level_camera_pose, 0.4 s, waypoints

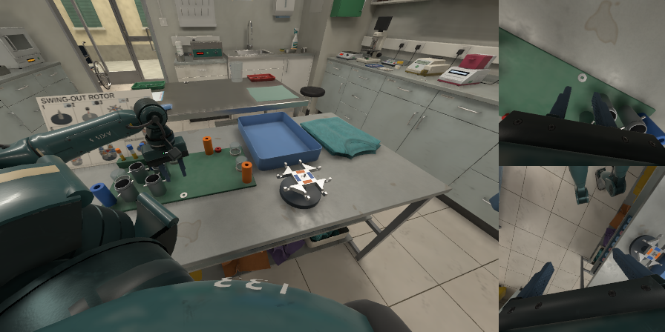R 351 159 86, 0 100 0, -82 0 57, 110. L -240 377 390, 0 100 1, -87 0 -49, 40. Base. Head 35 41. Camera 491, 0 66 76, 100 0 0
R588540272500600500418500557110 L440594348500600501413500451040 B500500500 E500500

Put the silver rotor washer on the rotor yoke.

L440617347500600500413499451040
